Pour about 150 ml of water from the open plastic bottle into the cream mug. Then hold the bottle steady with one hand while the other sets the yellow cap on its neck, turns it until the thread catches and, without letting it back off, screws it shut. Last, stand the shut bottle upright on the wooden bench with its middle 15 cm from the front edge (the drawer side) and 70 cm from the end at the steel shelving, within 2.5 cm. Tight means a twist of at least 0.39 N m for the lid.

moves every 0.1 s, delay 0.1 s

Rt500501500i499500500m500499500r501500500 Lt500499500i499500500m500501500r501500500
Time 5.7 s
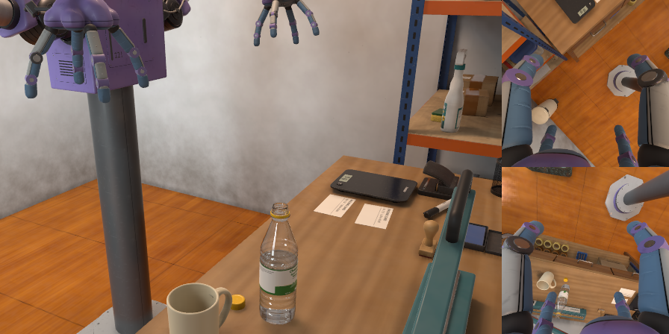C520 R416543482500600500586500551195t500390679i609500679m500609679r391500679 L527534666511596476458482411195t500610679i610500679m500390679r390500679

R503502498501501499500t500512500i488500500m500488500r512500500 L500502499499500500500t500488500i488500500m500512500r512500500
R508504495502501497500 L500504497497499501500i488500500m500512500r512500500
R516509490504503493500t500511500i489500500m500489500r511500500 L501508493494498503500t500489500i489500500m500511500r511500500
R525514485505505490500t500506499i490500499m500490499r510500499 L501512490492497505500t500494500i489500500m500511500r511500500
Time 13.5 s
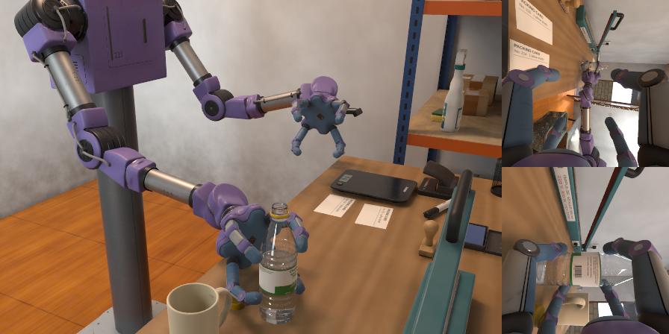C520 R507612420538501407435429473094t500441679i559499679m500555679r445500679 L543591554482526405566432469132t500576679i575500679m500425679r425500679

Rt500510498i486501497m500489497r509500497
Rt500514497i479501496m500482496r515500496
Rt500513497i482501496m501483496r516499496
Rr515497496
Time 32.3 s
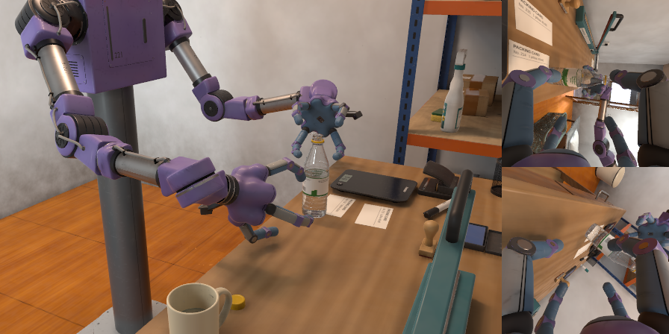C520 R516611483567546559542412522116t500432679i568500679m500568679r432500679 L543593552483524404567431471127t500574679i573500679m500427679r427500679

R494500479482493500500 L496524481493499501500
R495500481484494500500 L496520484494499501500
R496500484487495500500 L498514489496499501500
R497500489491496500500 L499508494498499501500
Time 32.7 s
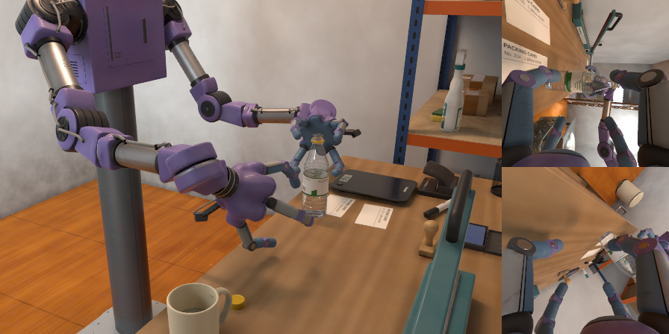C520 R513611473561560551537421549116t500432679i568500679m500568679r432500679 L542603544483513402568430479127t500574679i573500679m500427679r427500679

L499503498
hold
hold
hold
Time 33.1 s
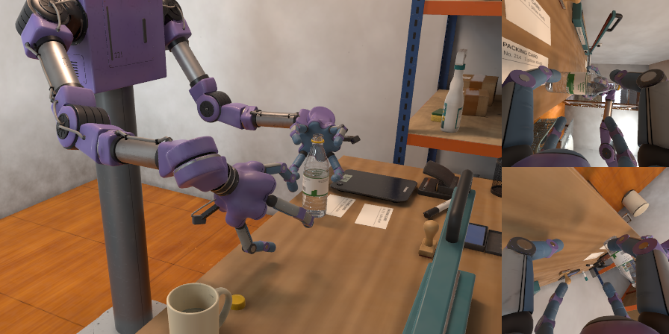C520 R513611471560563549535424555116t500432679i568500679m500568679r432500679 L541604543484512402568430480127t500574679i573500679m500427679r427500679

R499500496496499500500t500504500i496500500m500496500r504500500 L500502497499500500500t500497500i496500500m500503500r503500500
R497500490492497500500t500512500i488500500m500488500r512500500 L499505492497500500500t500495500i495500500m500505500r505500500
R496500484488494500500t500512500i488500500m500488500r512500500 L498509485495500501500i495500500
R495500480485493500500t500512500i488500500m500488500r512500500 L497512480494500501500t500495500i495500500m500505500r505500500
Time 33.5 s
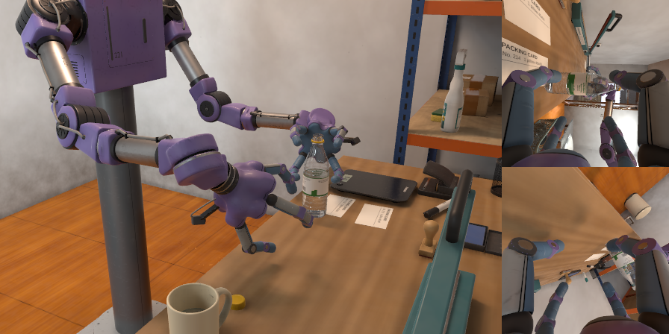C520 R512612469559566547534427559109t500436679i565500679m500565679r435500679 L541605541484510402568429482123t500572679i571500679m500428679r429500679

R494500479483492501500t500512500i488500500m500487500r512500500 L497512477495499501500t500496499i494500499m500505499r505500499
R494500478483492501500t500512500i488500500m500487500r512500500 L496511475496499501500t500488498i483500498m500517498r517500498
R494500478483492501500t500512500i488500500m500487500r512500500 L496508475t500495499i493500499m500507499r507500499
R494500478483492501500t500512500i488500500m500487500r512500500 L496506476499500500500t500502501i503500501m500498501r498500501
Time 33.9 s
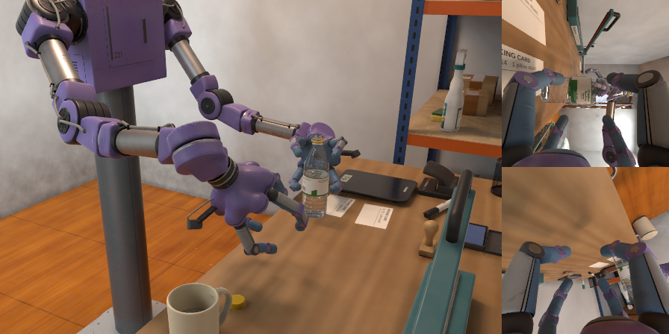C520 R509612459553577536525445580073t500454679i548500679m500547679r452500679 L540610531484502401570429488102t500562678i559500678m500440678r440500678

R494498478482492501500t500512500i488500500m500487500r512500500 L496503480t500506501
R495499477482492501500t500505500i489500500m500494500r512500500 L498502485
R495500478483491501500t500505500i494500500m500494500r506500500 L498502490m500497500r497500500
R494500477483491501500t500501499i499500499m500498499r501500499 L499501494
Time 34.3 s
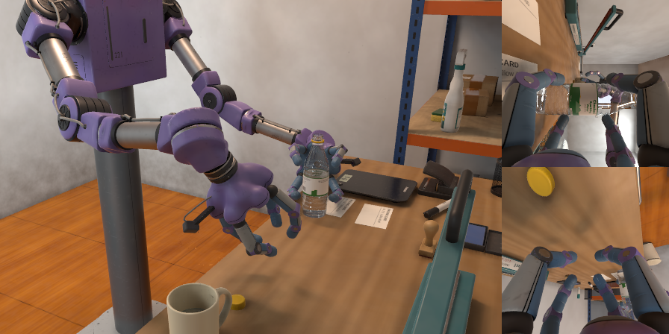C520 R507612450550584523516465592050t500466679i536500679m500535679r464500679 L539612523484501401570429488111t500566679i565500679m500435679r435500679

R494500477483492502500t500505498i495500497m500492497r504500497
R494499477483492502500t500501500i499500500m500498500r501500500
R495499477483491502500t500504499i493500498m500493498r507500498 L501500500
R495499477483491502500t500507497i489500496m500489495r512500496
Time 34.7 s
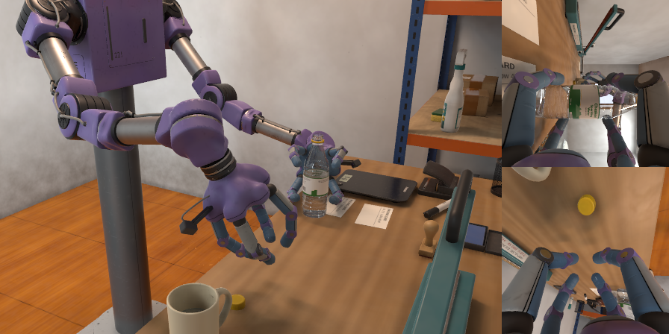C520 R505612440546589508503489599041t500469678i532500677m500530678r468500677 L538612522484501401570429488113t500566679i566500679m500434679r434500679

R495499477483492502500t500510495i484500493m500485492r516500493
R494499477483492502500t500497502i504500502m500505502r496500502 L500500500
R494499478484491503500
R494501479485492503500
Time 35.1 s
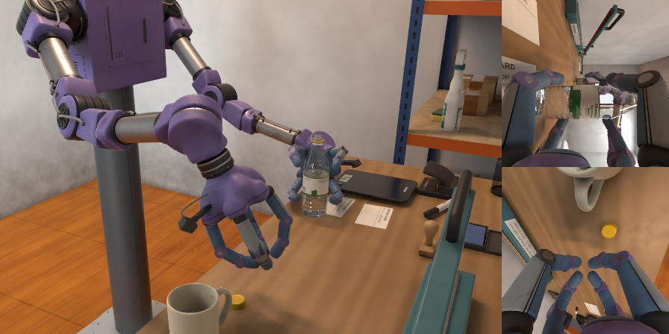C520 R502611428543590491488516598030t500474676i523500675m500523675r477500675 L538612522484501401570429488113t500566679i566500679m500434679r434500679

R496507482487493502500t500497501
R496513486489495502500
R498514492493497501500
R499512497
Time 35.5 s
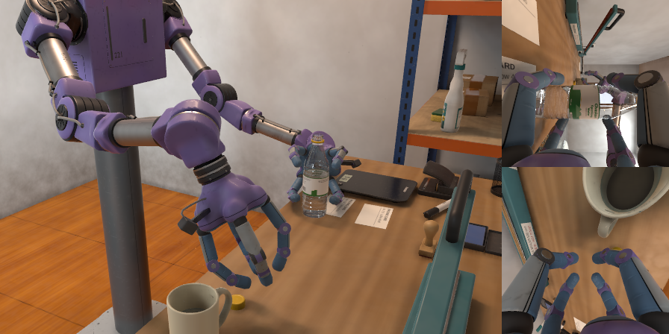C520 R500614421542589480479531593043t500468679i531500678m500531679r469500678 L538612522484501401570429488113t500566679i566500679m500434679r434500679

R499506499499500500500
hold
R500500500
hold
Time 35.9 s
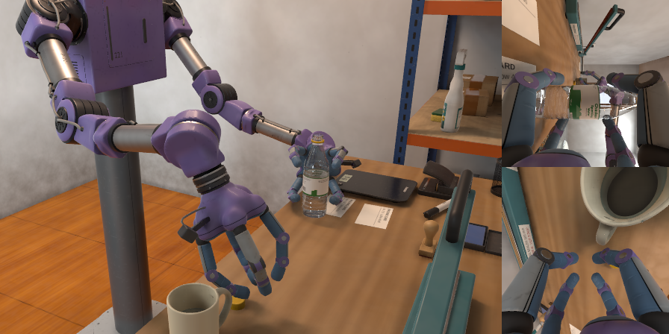C520 R500617420542588478478533592043t500468679i531500678m500531679r469500678 L538612522484501401570429488113t500566679i566500679m500434679r434500679

hold
R501505500
R501511500
R501517500
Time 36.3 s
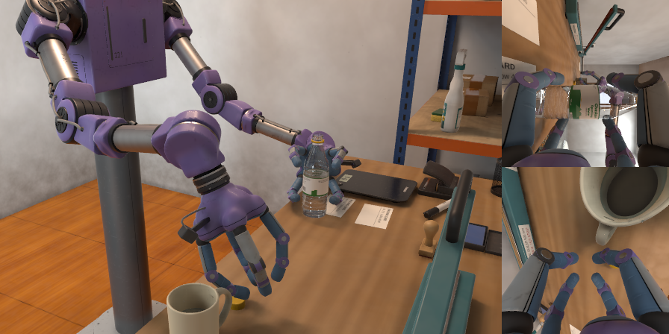C520 R500618420541588478478533592043t500468679i531500678m500531679r469500678 L538612522484501401570429488113t500566679i566500679m500434679r434500679

R500520499
R500517499
R499512500
R495506503
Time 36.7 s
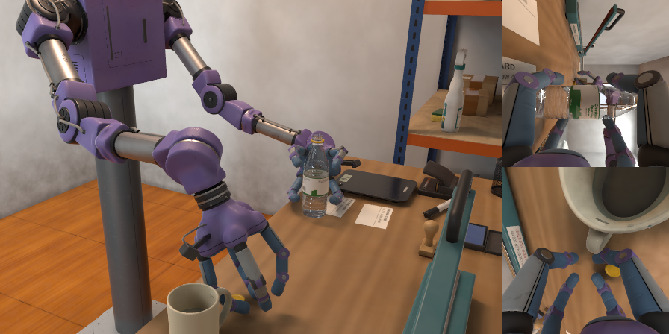C520 R500625420541588478478533592043t500468679i531500678m500531679r469500678 L538612522484501401570429488113t500566679i566500679m500434679r434500679

R491502507501500502500
R487501513503500506500
R486501519505500509500
R486502521506500511500
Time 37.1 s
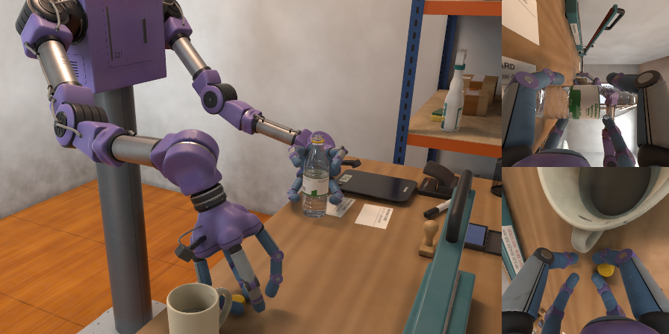C520 R497627423538590480477531592043t500468679i531500678m500531679r469500678 L538612522484501401570429488113t500566679i566500679m500434679r434500679

R487501519506500512500
R491501515505500510500
R494499509504500506500
R498494504503500504500
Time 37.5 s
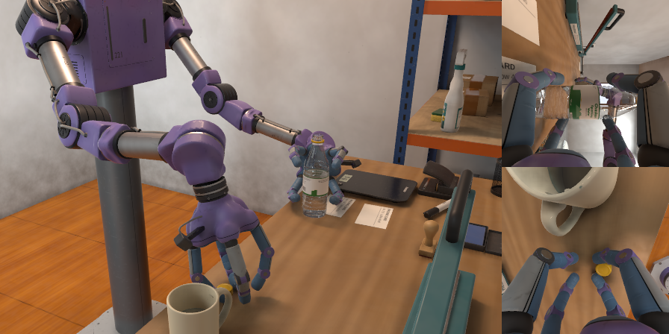C520 R491628431523596487473520594043t500468679i531500678m500531679r469500678 L538612522484501401570429488113t500566679i566500679m500434679r434500679

R500488501503500504500
R499484502504500506500
R494485504505500509500
R488493507506500511500
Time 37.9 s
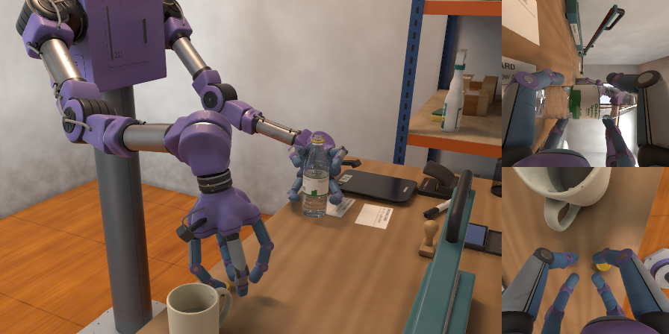C520 R490624432518598491472514595043t500468679i531500678m500531679r469500678 L538612522484501401570429488113t500566679i566500679m500434679r434500679

R484501509506499512500
R486504507505499510500
R491503505504500507500
R496501502
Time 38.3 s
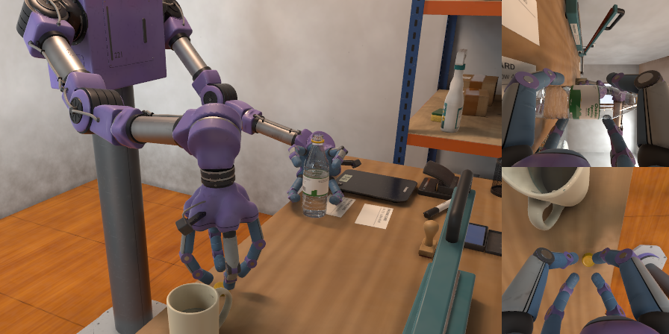C520 R484623435503600498470503595043t500468679i531500678m500531679r469500678 L538612522484501401570429488113t500566679i566500679m500434679r434500679

hold
hold
hold
R500501500 Lt500495500i495500500m500505500r505500500
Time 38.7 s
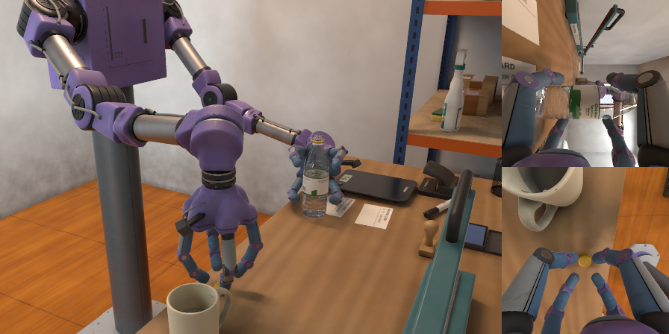C520 R483623436500600500470500596043t500468679i531500678m500531679r469500678 L538612522484501401570429488113t500566679i566500679m500434679r434500679

R500503500
R500506499 L500500499t500495500i495500500m500505500r505500500
R500506499 Lt500495500i495500500m500505500r505500500
R500506499 Lt500495500i495500500m500505500r505500500
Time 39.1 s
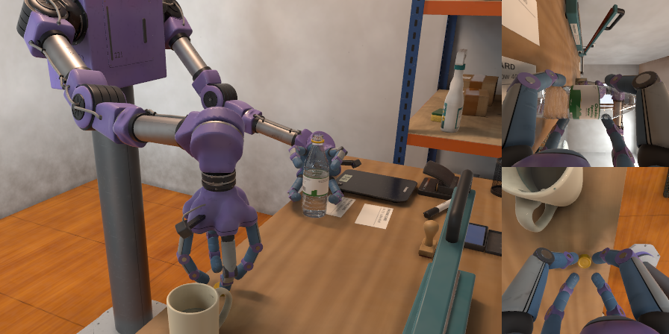C520 R482624436500600500470500596043t500468679i531500678m500531679r469500678 L538612522484501401570429488104t500562679i562500679m500438679r438500679

R500506499 Lt500495500i495500500m500505500r505500500
R500506500 Lt500495500i495500500m500505500r505500500
R501505500 Lt500495500i495500500m500505500r505500500
R500506500 Lt500498499i497500499m500503499r503500499
